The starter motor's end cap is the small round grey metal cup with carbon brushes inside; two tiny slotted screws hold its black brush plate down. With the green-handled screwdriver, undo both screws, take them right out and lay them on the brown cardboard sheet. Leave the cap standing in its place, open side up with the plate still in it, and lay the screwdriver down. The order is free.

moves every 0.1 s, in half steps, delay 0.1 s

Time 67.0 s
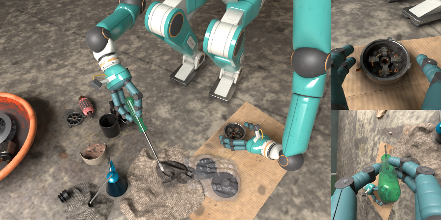C551 R475641367542560432433571523013t500485645i512512646m488517646e466618479 L562705392450546573583500556108t500563646i512438647m488438647e591613385

hold
hold
Lt500495500i500503500m500504500
Lt500487500i500511500m500512500
Li500511500m500512500
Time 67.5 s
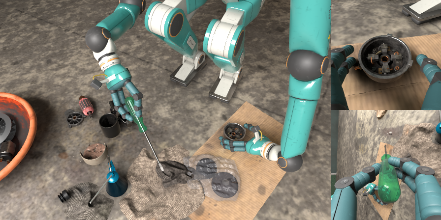C551 R475641367542560432434571522013t500485645i512512646m488517646e466618479 L562705392450547573583501556099t500558646i512442647m488441646e590613385

Li500511500m500513501
Lt500496500i500511500m500513501
Lt500497500i500511500m500513501
Lt500495500i500511500m500512500
Rt500526487m500471485 Lt500499500i500497500m500511500
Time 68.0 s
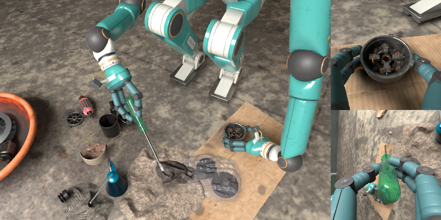C551 R475641367542560432434571522013t500485645i512512646m488517646e466618479 L562705391450547573583501556078t500550646i512456647m488454647e590613385

Lt500498500i500503500m500502500
Lt500483499i500514498m500511499
Lt500470495i500524496m500521497
Lt500467494i500527495m500525496
Lt500465493i500530494m500528495
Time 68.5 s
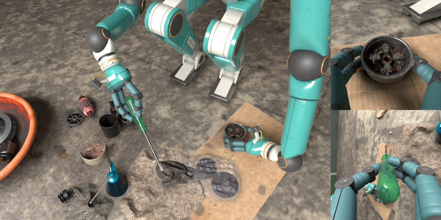C551 R475641367542560432434571522013t500485645i512512646m488517646e466618479 L562705391450547573583501556073t500546645i512456647m488456646e590613385

Li500531494m500529495
hold
Lm500528495
hold
L501500502
R503496498503494505500 L501490502
R506492494505488511500 L502476499
R509488492508480516500 L502458480500494500500
R512486490509472522500 L501444457500486500500
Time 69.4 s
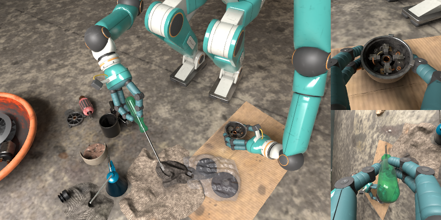C551 R477640366543566438427565519013t500485645i512512646m488517646e463618474 L562700390449547572582500557073t500547645i512456647m488457646e598612390

R515482486512466526500 L493442433502476499500
R515482486513466527500 L477446422503468501500
R516482485513466527500 L454462423501460502500
R515482486513466527500 L436480432501456502500
R516482485513464527500 L421492439501452502500
